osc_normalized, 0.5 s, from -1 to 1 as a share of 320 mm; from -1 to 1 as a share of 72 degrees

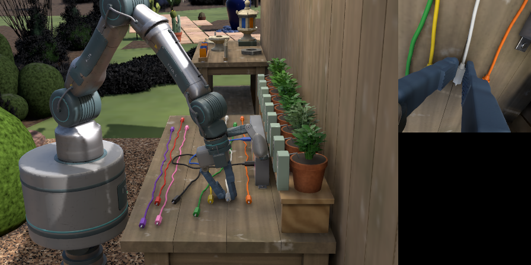R 508 -325 12, 22 -1 -98, 97 -5 22, 12. Base. Camera 425 -1588 610, 0 95 -31, 100 -1 -3

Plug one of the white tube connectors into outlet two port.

[-0.025, 0.004, 0.054, -0.005, -0.001, 0.008, 1.00, 0.000, 0.000, 0.000]
